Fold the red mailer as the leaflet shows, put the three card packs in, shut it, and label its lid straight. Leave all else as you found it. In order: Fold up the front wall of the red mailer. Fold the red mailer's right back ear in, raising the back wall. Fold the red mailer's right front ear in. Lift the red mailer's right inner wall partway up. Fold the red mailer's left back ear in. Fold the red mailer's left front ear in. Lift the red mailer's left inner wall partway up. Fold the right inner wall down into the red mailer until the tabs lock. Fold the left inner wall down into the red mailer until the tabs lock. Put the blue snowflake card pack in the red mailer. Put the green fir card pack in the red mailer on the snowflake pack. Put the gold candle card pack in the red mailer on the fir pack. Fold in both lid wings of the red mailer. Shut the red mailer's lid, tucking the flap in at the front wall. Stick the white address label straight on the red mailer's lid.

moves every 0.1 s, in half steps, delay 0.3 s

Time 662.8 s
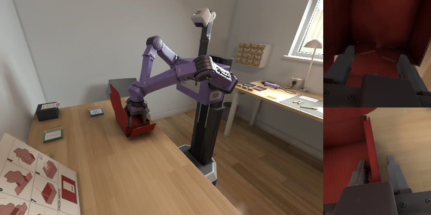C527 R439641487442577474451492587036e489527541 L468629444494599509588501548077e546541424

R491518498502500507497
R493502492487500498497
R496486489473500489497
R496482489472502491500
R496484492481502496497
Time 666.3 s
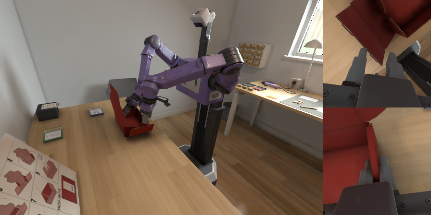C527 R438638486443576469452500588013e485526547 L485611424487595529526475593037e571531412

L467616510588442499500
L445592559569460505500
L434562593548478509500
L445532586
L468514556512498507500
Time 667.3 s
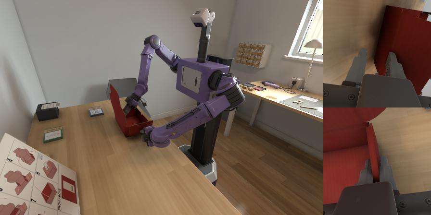C527 R438638486444576468451500587013e485526547 L479636427457552573473415545036e572562399

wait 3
L499500502
hold
hold
L479482524496504499510
L458466546494506498518
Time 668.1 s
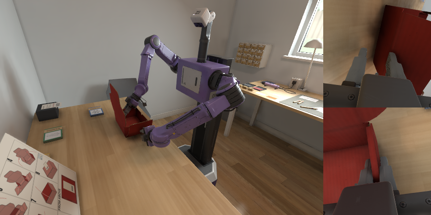C527 R438638486443576469451500587013e485526547 L478636428456552574473414544036e572562399

L451454558492506497500
L455456559490504493500
L459462564480502487500
L460470570467500480500
L465486563449500471500
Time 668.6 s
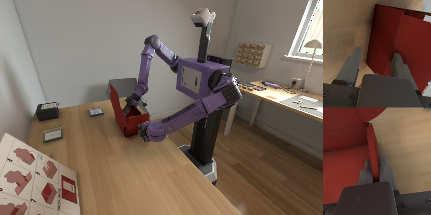C527 R438638486443576469452500588013e485526547 L474632433459554573474416547054e568559401

L474502548435500466500
L484516528426500462500
L490522513423500459494
L495528504427498460500
L494530501436498469497
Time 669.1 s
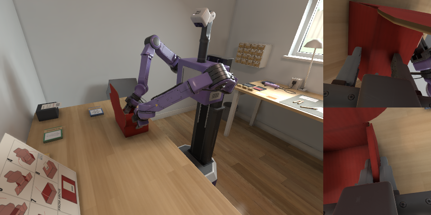C527 R438638486443576469452500587013e485526547 L467627445469575558464434565054e556543413

L485530494448494493500
L474532485459492521500
L473536482463490542497
L482534484467492550500
L490526490475494539500e503478545
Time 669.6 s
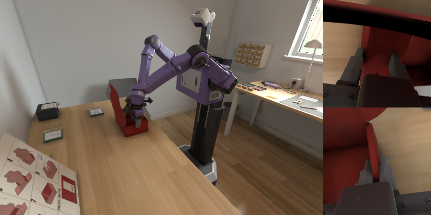C527 R438638486443576469452500588013e485526546 L465631447489598516452480586047e541531441

Le505492506
Le507502470
L500506500e509508452
Le511514443
L500506500500500500500e513518437
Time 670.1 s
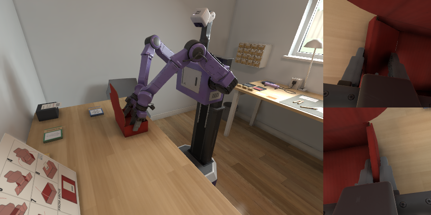C527 R438638486443576469452500588013e485526546 L462636444464593495452486587044e541526452

Le513526430
Le515532424
Le517540418
L498504499499498502497e516544422
L498510496483496512500e502516477
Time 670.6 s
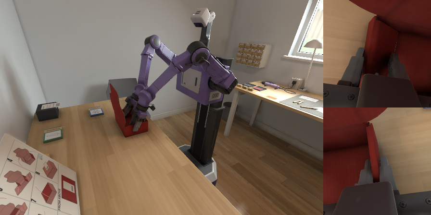C527 R438638486443576469452500588013e485526546 L462636444462592494452486587044e543528442

L496514495466496525494e480480560
L500518493448498529500e462464624
L503518492441500525497e454474641
L502512487446502515500
L502504481461502505465
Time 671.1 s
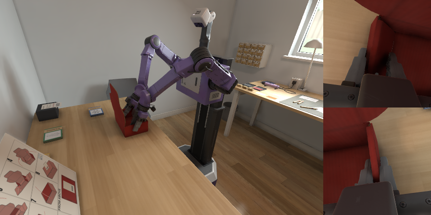C527 R438638486443576469452499588013e485526546 L462637443458590486451491587037e545532433

L500502480477500500500
L502504481
L501506486
L498504493
L499502494492498497500
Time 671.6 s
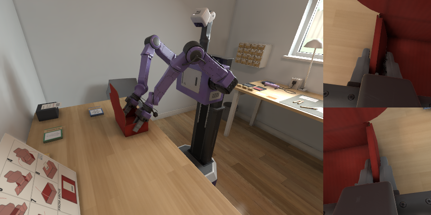C527 R438638487443576469452500587013e485527547 L463638441448577463453510588023e540528452

L499500494496498499500
L498500496499498502500
L498500496503496502500
hold
hold
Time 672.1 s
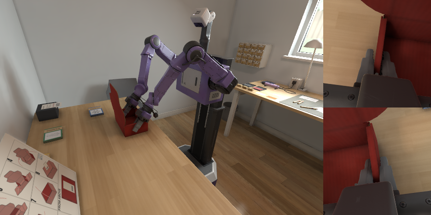C527 R438638487443576469452500588013e485526547 L463638440448577462453511588015e540528451

L500504497496498499500
hold
hold
hold
L498512496494498498506
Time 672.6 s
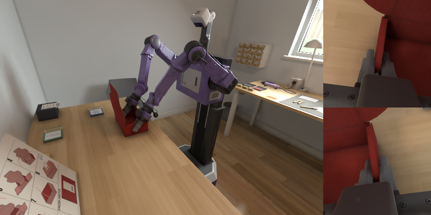C527 R438638486444577469452500588013e485526547 L463637440446577465452507588013e541527449

L499520494
L499530494
L498536496497498498506
L498538496
L500534497497498498520
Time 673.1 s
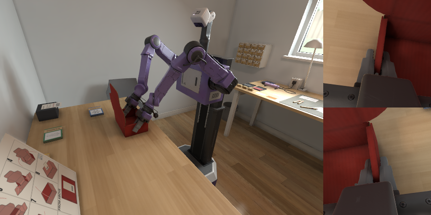C527 R438638486443577469452500588013e485526546 L463638440446577464452507588014e540528449

L501528496
L499522494491498498500
L499522494490498497500
L498522493485498496500e483522510
L498522493487498498500
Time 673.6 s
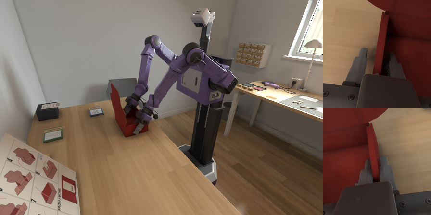C527 R438638487444577469452500588013e485526546 L463641440447577464452508588036e539530450

L496518495492498501508
L494502501509498512500
L492484504523498520500
L492480504523498520500
hold
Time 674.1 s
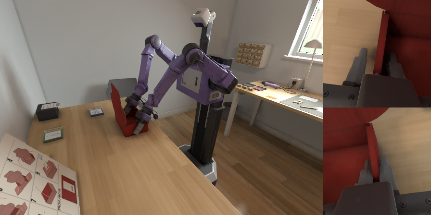C527 R438638487444577470452500588013e486526546 L464641439451578461453514587036e538530451

hold
hold
hold
hold
hold
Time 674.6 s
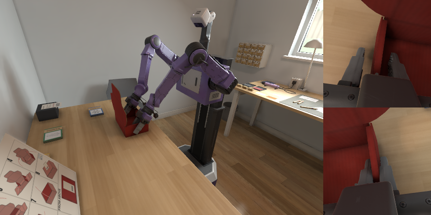C527 R438638486444577469452500587013e486526546 L463639440445577469452500588044e542529445

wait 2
R491500496500500500531 L495498496
R484496491501500498500 L493496492
R491484496505500494500e535480474 L502484494503500492500
R505468506508502486500e568458463 L513470500508500486500
R521454516512502481500e590446460 L524456508510500483500e532460504
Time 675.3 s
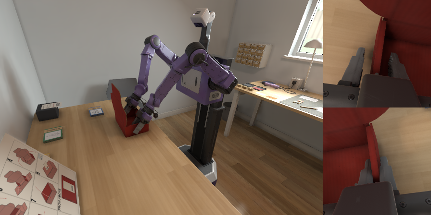C527 R438639486444577469452500587025e485526547 L463638440444577469452500587044e542529444

R524446518511502478500e565450494 L529450512512500481500e541468476
R525446516511500478500e517462543 L530450513513500480500e547482445
R526440532513500472500e462476614 L542444504516500472500e561490416
R532428564521500463500 L565428494519500462500e583494397
R537424603523498457500e434498701 L594422478521500458500e601494393
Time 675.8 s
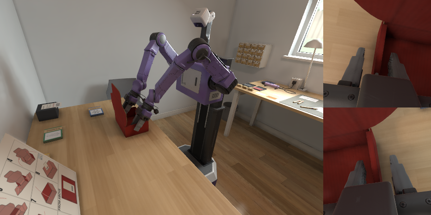C527 R438634487449582473452499588044e496520541 L464634440449581472451500587044e546523445

R536434635519498462500e460504698 L618434456518502466500e616492402
R530454656515498471500e490506683 L634456436514502475500e628494414
R523468665511498478500e514508671 L639474422510502483500e638508417
R521476668512500481500e530514663 L640482415509500484500e643518423
R519476670510500483500 L640484415506498485500e649526435
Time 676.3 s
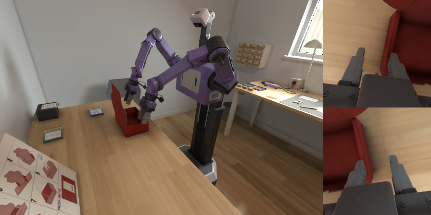C527 R444619501470594484452500588044e488516571 L478619438470594483451500587044e562521427

R518482642509500484500 L640482415506498485500e651534449
R513490592 L640482415506500485500e653542460
L617486431505500486500e628542474
L576494452
hold
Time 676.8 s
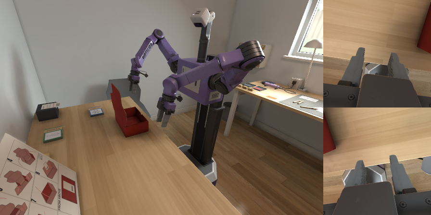C527 R448613533482598489452501588044e494519604 L506614422479597489452500587044e591524412

hold
hold
hold
hold
hold
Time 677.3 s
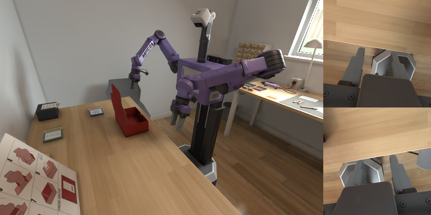C527 R449613538485598491452500588044e495521608 L521612413484598492452500588044e608530409

R503498500 L501500498
L502500497
R504496501
hold
hold
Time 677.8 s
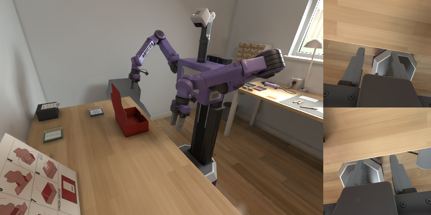C527 R449613538485598492452500588044e495520608 L521612413485598491452500587044e607530409

R500500500
hold
hold
B506500500
B520500500
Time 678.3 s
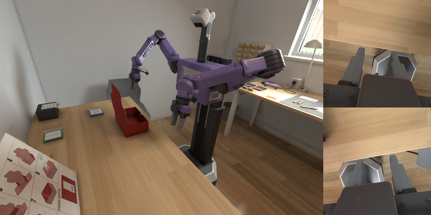C527 R450612538485598492452500588044e496520608 L521612412485598491452500587044e608530409

B536500500
B547500499
B550500499
B544500499
B529500500
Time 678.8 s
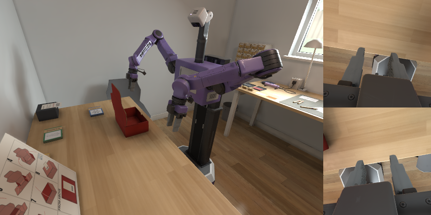C527 R442612534484598491452500588044e490520604 L514612408484598491452500587044e602530405

hold
hold
hold
hold
hold
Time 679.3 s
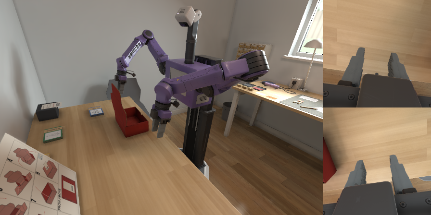C527 R427613526485599492452500588044e474520596 L498613399486599492452500588044e586530396

hold
hold
L503498502
hold
hold
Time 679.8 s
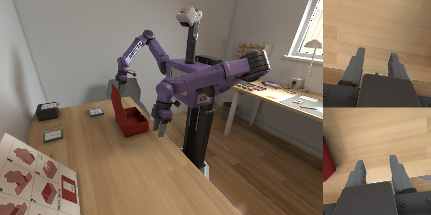C527 R428613526485599492452500588044e474520596 L499613400485599491452500588044e586530397

R470508487500528497540
R442516474498558493540
R418522463497582490538e452486394
R408526456496592489500e447498387
R405528456496594489500e446510389
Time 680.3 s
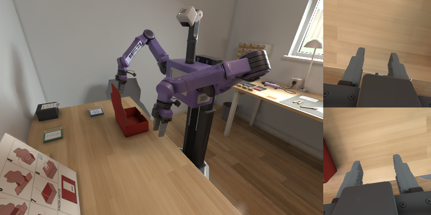C527 R426613526485599492458501591071e474520595 L499612400485598491452501588044e586530397

R407528457496594489500e449522391
R407526457497594490500e450532394
R407526457497594490500e450544400
R405526456497596490500e452554404
R405526456494596491500e453566409
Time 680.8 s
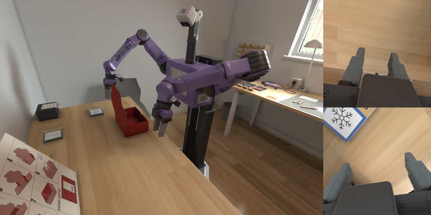C527 R408618518490600499519503598094e464519573 L499612400485598491452501588044e586530397

R405526456494596491500e455578413
R411524458496590492500e458588420
R437518470498564493500
R465510483498536496500
hold
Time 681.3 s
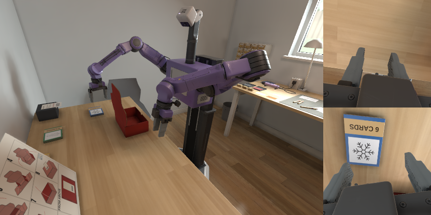C527 R392623510497600501571501571094e454531554 L499612400485598491452500588044e586530397

R496498499499504502500
hold
hold
R500538503492500514500
R504572505486500525500
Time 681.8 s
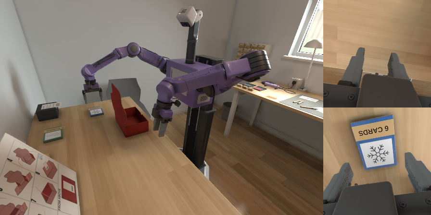C527 R384625506500600500588500548094e450540547 L499612400485598491452500588044e586530397

R507590508485500529500
R504582505488500523500
R503566502
R498552499
R492532497
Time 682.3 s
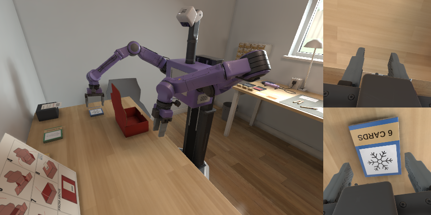C527 R384635507489599494587513548094e451538549 L499612400485598491452500588044e586530397

R488518493501500498500
R488514493509500484500
R492518494517500470500
R497516498516500469500
R498510499510500480497
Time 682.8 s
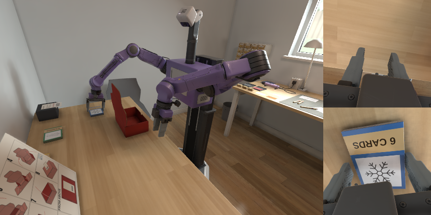C527 R383643507486599492587516547094e449541548 L499612400485598491452500588044e586530397

R500504500
R502500501501500498497
hold
hold
R500500500500500500497
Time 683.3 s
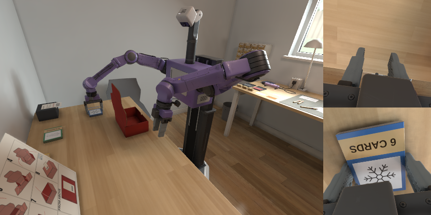C527 R382646506500600500588500548090e446552543 L499612400485598491452500588044e586530397

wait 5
R499498502
hold
hold
R502448501
R505400506e516436525
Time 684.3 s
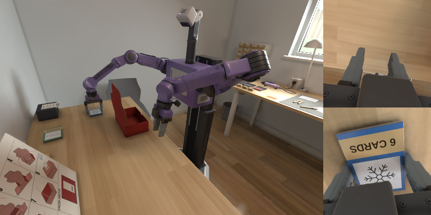C527 R382646506500600500588500548089e446552543 L499612400485598491452500588044e586530397

R520362523e530400543
R547362543e543382563
R580388560500500500500e559374575
R609418568e571376581
R634452561e581388576
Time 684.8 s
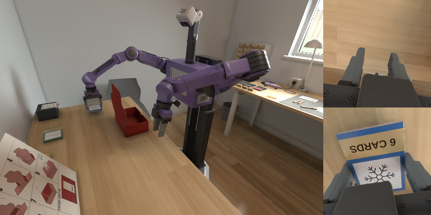C527 R383634507500600500588500548089e448544546 L499612400485599491452500588044e586530397

R653476550e585402564
R662492535e587416548
R664498519e586428532
R659500485e579442505
R647502451e568456476
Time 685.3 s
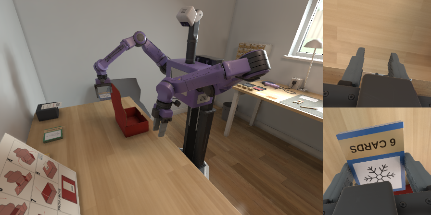C527 R403618518499600500588501548089e462520561 L499612400485599491452500588044e586530397

R626502412e549472445
R605502381e533486423
R588502364e522498408
R579504352e519508402
R576504349e518514400
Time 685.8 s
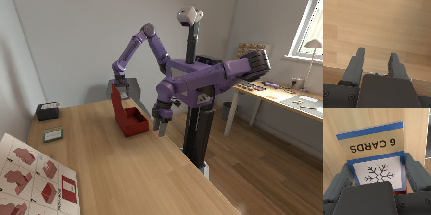C527 R433618515499600500588501548089e477509561 L499612400485598491452501588044e586530397

R576502349e520520400
R575502348e522524401
R573502354e524528405
R554502393
R534502438
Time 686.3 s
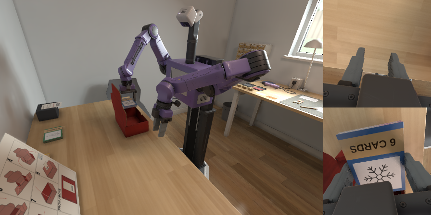C527 R449618487500600501588500548089e482509542 L499612400485598491452501588044e586530397

hold
hold
hold
hold
R489540492
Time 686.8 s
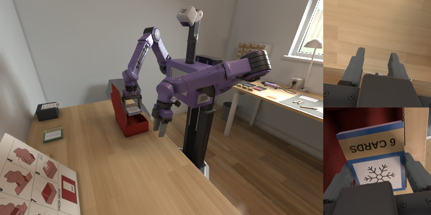C527 R458619467500600501588500548089e485513529 L499613400485598491452500588044e586530397

R481580486
R480608487
R484610491
R492594497
R498576499e479540472
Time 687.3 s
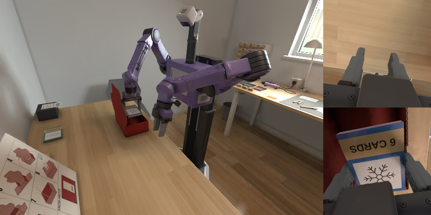C527 R457623467500600500588500548089e483516526 L500612400485598491452500588044e586530397

R500556500
R502542501
R500526500
hold
hold
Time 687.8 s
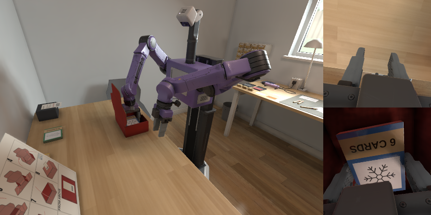C527 R456641465500600500588500548089e478526518 L499612400485598491452500588044e586530397

hold
hold
R499500502500500500506
hold
hold
hold
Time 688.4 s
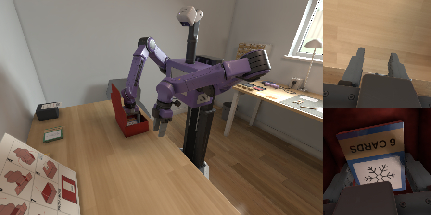C527 R456645465500600500588500548089e478527517 L499612400485598491452500588044e586530397

R502474501
R504428501
R509382504
R517356510
R525348514496500505500e551420576
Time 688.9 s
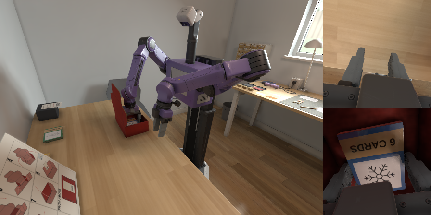C527 R455643465500600500588500548094e478527517 L499612400485598491452500588044e586530397

R531348516494498511500e567420581
R531348516491498518500e580424586
R532348517488500523500e596430588
R528374516488500523500e586448575
R519420512
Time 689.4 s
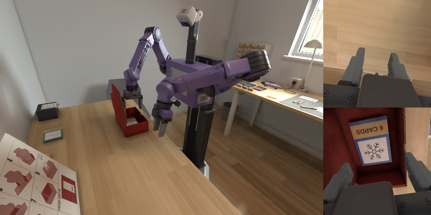C527 R459615467496600498588504548094e487513529 L499612400485599491452500588044e586530397

R508464506
hold
hold
hold
hold
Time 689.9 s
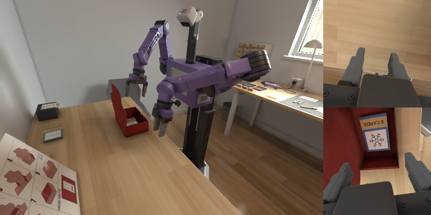C527 R463596470485598491586518548094e501503542 L500612400485598491452500588044e586530397

B500500503
B500500509
R500500500 B500500517
B500500525
L503500500 B500500531
